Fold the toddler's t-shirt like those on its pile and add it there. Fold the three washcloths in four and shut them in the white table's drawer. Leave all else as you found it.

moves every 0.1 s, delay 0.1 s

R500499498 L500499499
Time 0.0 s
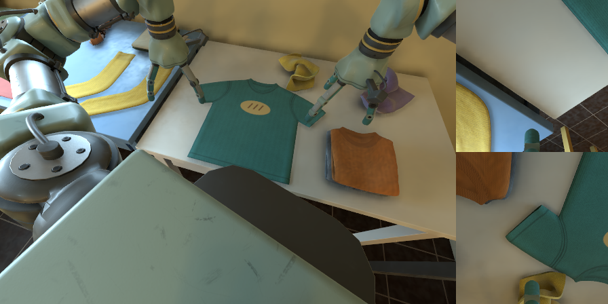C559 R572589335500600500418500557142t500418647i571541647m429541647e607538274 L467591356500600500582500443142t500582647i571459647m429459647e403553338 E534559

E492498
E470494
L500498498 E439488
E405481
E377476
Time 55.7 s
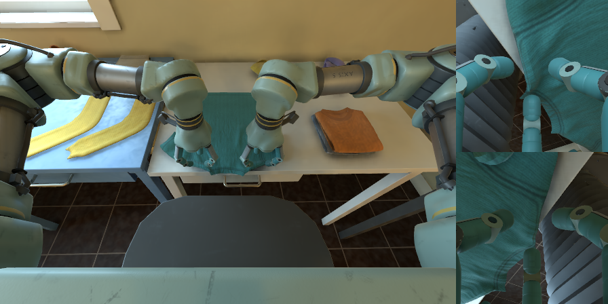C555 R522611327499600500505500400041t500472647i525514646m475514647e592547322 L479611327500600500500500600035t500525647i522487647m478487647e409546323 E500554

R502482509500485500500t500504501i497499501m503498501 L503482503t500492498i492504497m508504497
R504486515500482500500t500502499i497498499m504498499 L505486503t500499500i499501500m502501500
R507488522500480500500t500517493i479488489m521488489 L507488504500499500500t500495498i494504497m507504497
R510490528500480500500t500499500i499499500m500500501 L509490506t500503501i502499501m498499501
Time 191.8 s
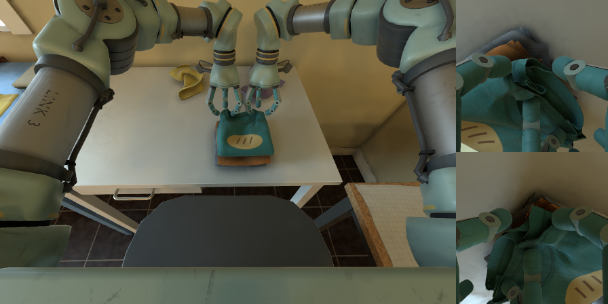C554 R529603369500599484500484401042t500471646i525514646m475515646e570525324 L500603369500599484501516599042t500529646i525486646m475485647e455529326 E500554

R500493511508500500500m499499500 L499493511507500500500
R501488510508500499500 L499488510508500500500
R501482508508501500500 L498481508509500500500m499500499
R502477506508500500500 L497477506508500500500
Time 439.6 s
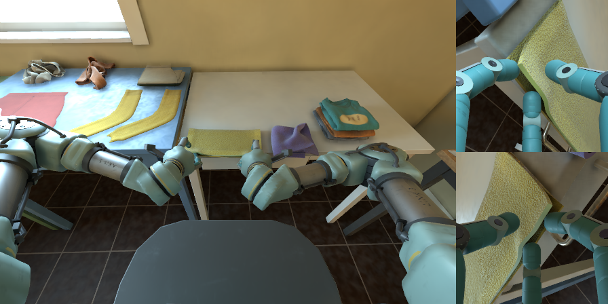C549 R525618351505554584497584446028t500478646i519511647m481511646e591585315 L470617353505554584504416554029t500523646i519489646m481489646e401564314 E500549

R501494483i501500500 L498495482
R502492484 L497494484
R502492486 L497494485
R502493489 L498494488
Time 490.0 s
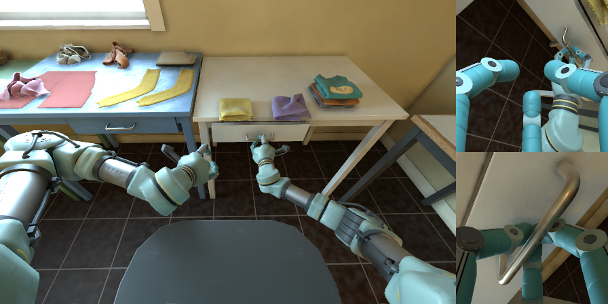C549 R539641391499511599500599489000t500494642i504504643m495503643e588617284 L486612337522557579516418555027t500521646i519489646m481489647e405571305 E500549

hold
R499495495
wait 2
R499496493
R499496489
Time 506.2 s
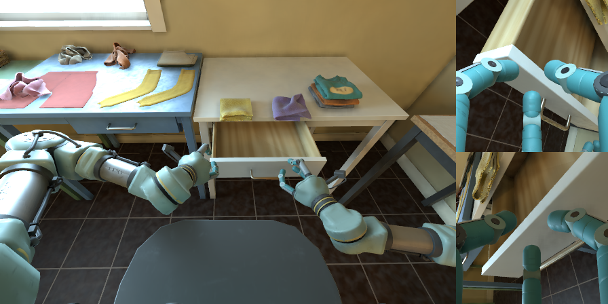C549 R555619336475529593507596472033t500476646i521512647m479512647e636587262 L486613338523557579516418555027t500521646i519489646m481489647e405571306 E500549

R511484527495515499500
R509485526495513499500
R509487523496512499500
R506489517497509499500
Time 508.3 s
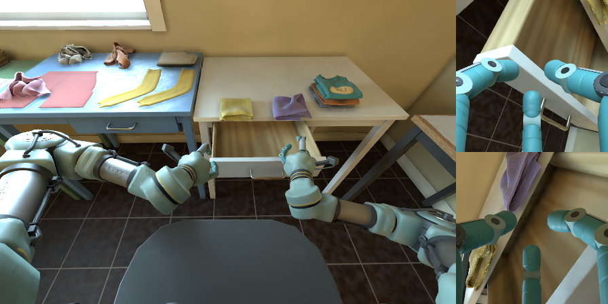C549 R563613355521516596498599484033t500476646i521512647m479512647e618602276 L486612338523557579516418555027t500521646i519489646m481489647e405571306 E500549

R501502507509509498500
R501501506507507499500
R501500504505505499500
R500500502
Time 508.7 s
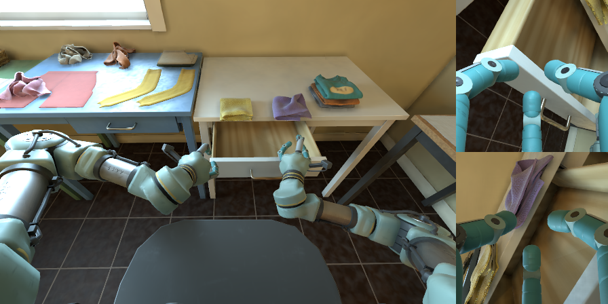C549 R563613358531505595498600495033t500476646i521512647m479512647e611608277 L486612338523557579516418555027t500521646i519489646m481489647e406571306 E500549

hold
R500499499501501500500
hold
hold
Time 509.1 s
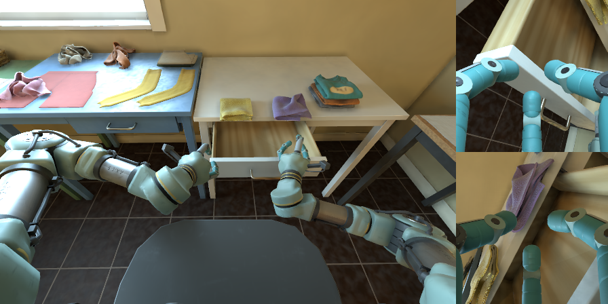C549 R563614358533503594499600497033t500476646i521512647m479512647e609609277 L486612338523557579516418555027t500521646i519489646m481489647e405571306 E500549

E498500
E486497
E462492
E431486
E399480
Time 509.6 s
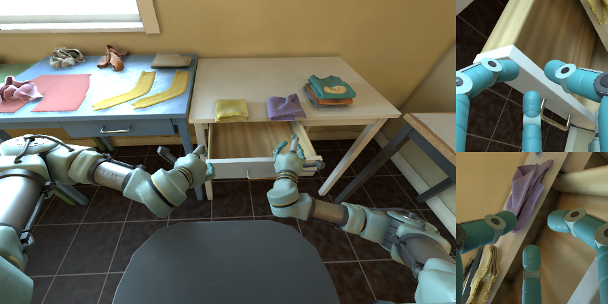C549 R560614359531503595499600497033t500476646i521512647m479512647e608609280 L483612337520557579515418555027t500521646i519489646m481489647e403571303 E497548

E372474
E352470
E340468
E338468
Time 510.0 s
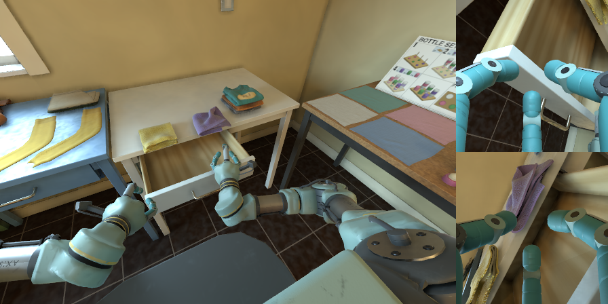C544 R497619372490503599500600497033t500476646i521512647m479512647e573615319 L436618321487557581491418557027t500521646i519489646m481489647e377577258 E469543

E345469
E361472
E385477
E415483
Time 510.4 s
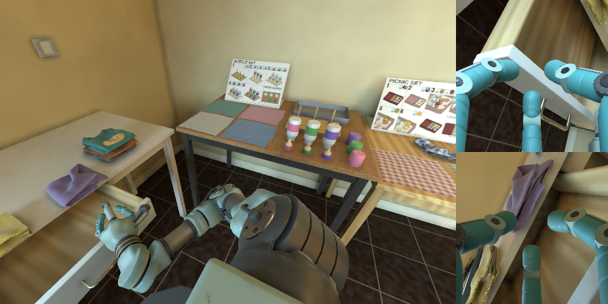C536 R403621336430503572502600497033t500476646i521512647m479512647e496617342 L387620258439557555458418539027t500521646i519489646m481489647e380578172 E431535

E449490
hold
hold
hold
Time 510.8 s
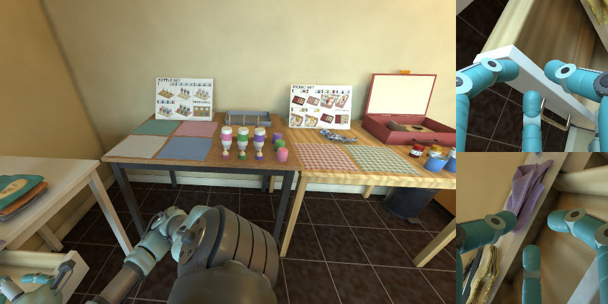C532 R376617299409503542503600498033t500476646i521512647m479512647e460613337 L389616220424557530447418521027t500521646i519489646m481489647e412575137 E415532

hold
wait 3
B500500496
B500500490
B500500482
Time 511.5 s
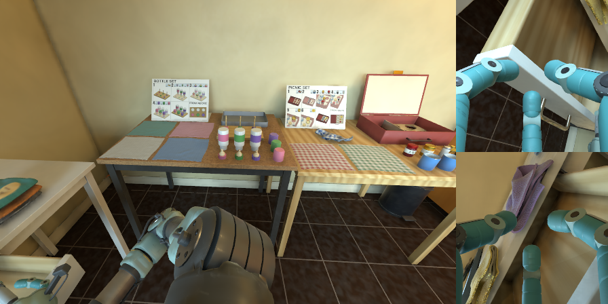C531 R375617297409503541503600498033t500476646i521512647m479512647e459613336 L389616219423557529447418520027t500521646i519489646m481489647e414575136 E414531

B500500475
B500500468
B500500461
B500500454
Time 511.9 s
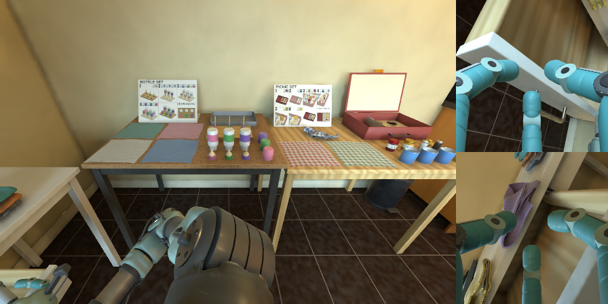C531 R376621299410503543503600498033t500476646i521512647m479512647e460617336 L388620220424557530447418521027t500521646i519489646m481489647e412579137 E414531

B500500447
B500500442
B500500437
B500500432
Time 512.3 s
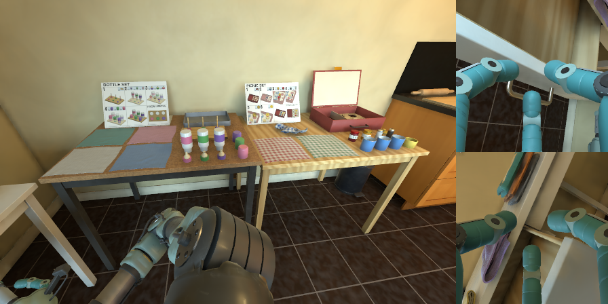C531 R375623297410503543503600498033t500476646i521512647m479512647e460619335 L388622219424557530447418522027t500521646i519489646m481489647e411581135 E414531

B500500427
B500500423
B500500420
B500500417
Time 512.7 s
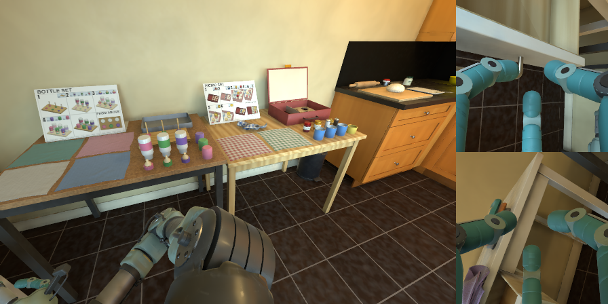C532 R379625299410503544503600498033t500476646i521512647m479512647e464621336 L390624220424557532447418522027t500521646i519489646m481489647e412583137 E414531

B500500415
B500500414
B500500414
B500500414
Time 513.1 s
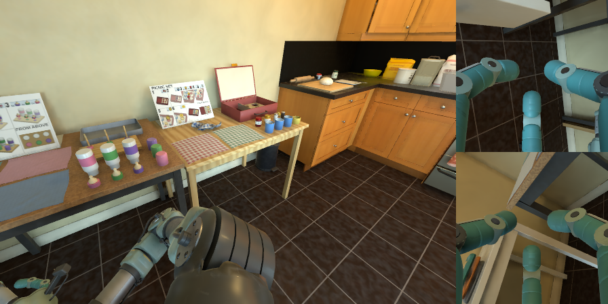C531 R373622302410503543503600498033t500476646i521512647m479512647e458617339 L385621223424557531447418522027t500521646i519489646m481489647e408579139 E414531

B500500414
B500500415
B500500417
B500500420
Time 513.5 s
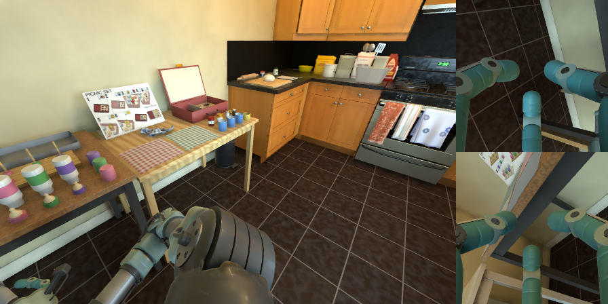C531 R371624298410503544503600498033t500476646i521512647m479512647e456620335 L383623219424557531447418522027t500521646i519489646m481489647e405582135 E414531

B500500423
B500500427
B500500431
B500500436
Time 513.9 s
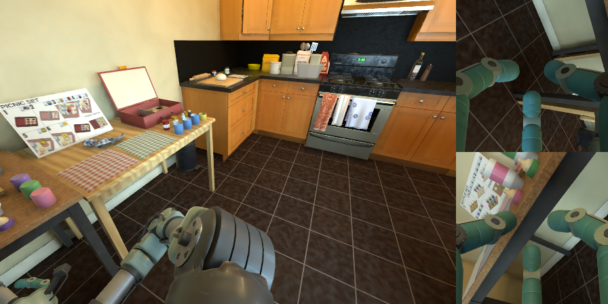C532 R374624300410503543503600498033t500476646i521512647m479512647e459620337 L386623221424557531447418522027t500521646i519489646m481489647e409582137 E414531

B500500441
B500500448
B500500454
B500500460
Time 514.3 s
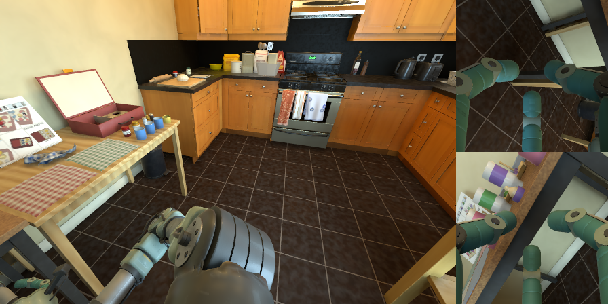C533 R372626300410503543503600498033t500476646i521512647m479512647e457622337 L384625221424557531447418522027t500521646i519489646m481489647e407584137 E414531

B500500467
B500500474
B500500482
B500500489
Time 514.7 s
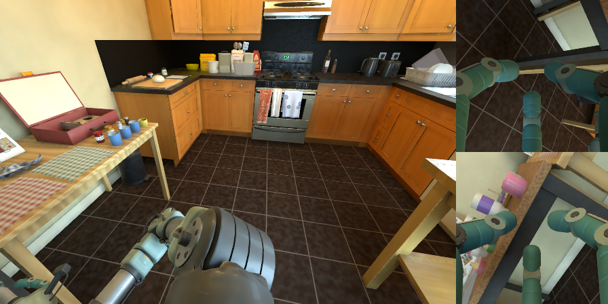C532 R370621295409503541503600498033t500476646i521512647m479512647e454616334 L384619217423557529447418520027t500521646i519489646m481489647e409578134 E414531

hold
hold
hold
hold
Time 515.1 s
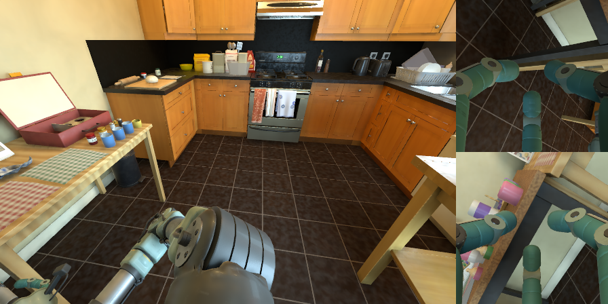C532 R369621294408503540503600498033t500476646i521512647m479512647e453616334 L384619216423557528446418520027t500521646i519489646m481489647e410578133 E414531

R500497500500499498500t500498500i501501500m499501500 L500498500500499500500t500502500i502499500m498499500
R500495500499498496500 L498498500500498500500t500511500i509495500m491495500
R499491501498496493500 L495497501500496500500t500513500i511494500m489493500
R498489501497494490500 L493496501500495500500
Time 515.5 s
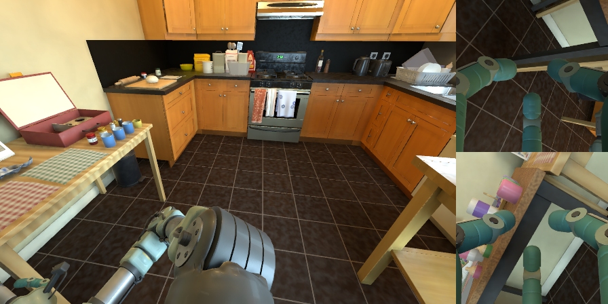C532 R369620294408506539506600498035t500474646i522513647m478513647e453616335 L384619216423557527446418519038t500527647i523487646m477487647e410578133 E414531

R497486501497492487500 L491495502500494500500t500505500
R496484501496491485500 L489494502500493500500
R497484501496491484500 L488495502500492500500m499500500
R496483502496491484500 L488495502500492500500
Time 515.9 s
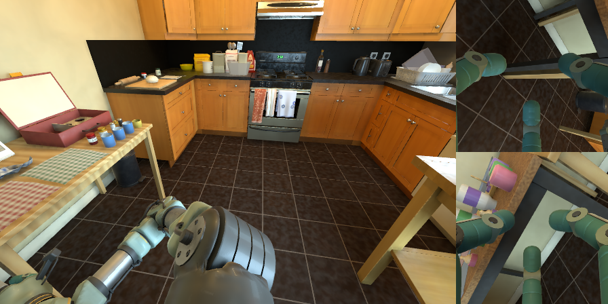C532 R368616294407522530521598495036t500474646i522513647m478513647e451610340 L380618216421557521445418515053t500535647i530483646m470482647e408578136 E414531

R496483501496491483500 L488495502500492500500
R496483502496491483500 L488494501500492500500
R496483501496491483500 L488494502500492500500
R496484501496491484500 L488494501501492500500
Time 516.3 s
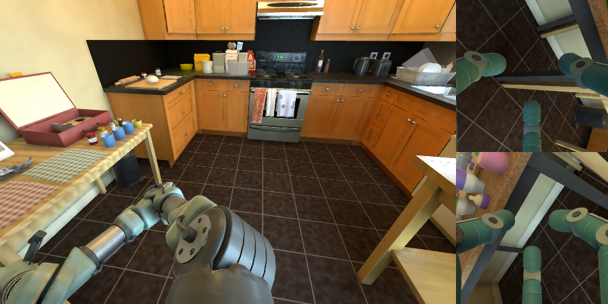C532 R366612295411541519541591494036t500474646i522513647m478513647e449600345 L375617216419558513443418510053t500535647i530483646m470483647e407578141 E414531

R496485501496491485500 L489495501500493500500
R497486501496492487500 L491496501500494500500
R498488501497494489500 L493496501500495501500
R499491499498495492500 L495497501500496500500
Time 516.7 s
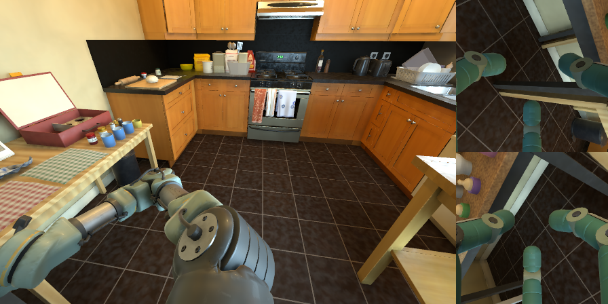C532 R365608295418557508557582496036t500474646i522513647m478513647e447589350 L371616217419558507443418505053t500535647i530483646m470483647e405577144 E414531

R500494499
hold
R501498499
hold
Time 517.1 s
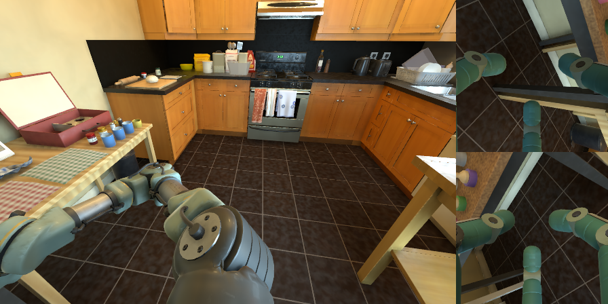C532 R364606295421561504561579497036t500474646i522513647m478513647e446585351 L370615217418558505442418504053t500535647i530483646m470483647e404577146 E414531

hold
hold
hold
R501499498
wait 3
E502500
E514503
E538508
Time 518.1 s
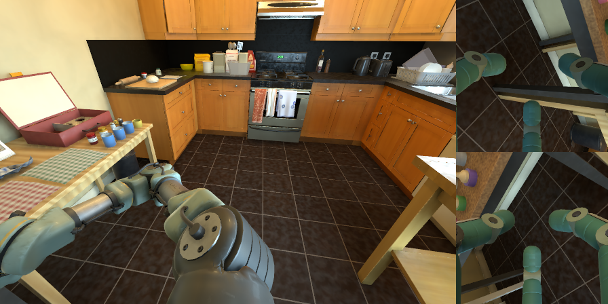C532 R364607295421561505561579496036t500474646i522513647m478513647e446586351 L370615217418558505442418504053t500535647i530483646m470483647e404577146 E414532

E569514
E601520
E628525
E648530
